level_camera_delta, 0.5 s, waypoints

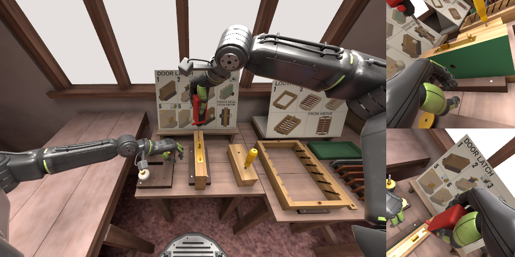R 20 262 389, -1 100 -2, -45 1 89, 35, tips 21 21 125, 22 72 126, 5 70 126, -13 67 121, -28 64 109. L -73 505 331, 34 94 2, -80 30 -52, 17, tips 15 -31 124, 24 -63 125, 7 -63 126, -10 -40 66, -21 -39 59. Base. Head 0 43. Camera 592, 0 69 72, 100 0 0

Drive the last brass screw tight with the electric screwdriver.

R501477449498526500485t501542483i498474491m500487495r501495498l500500500 L500500499500500500501t500500500i500499500m500500500r500500499l500500500 B500500500
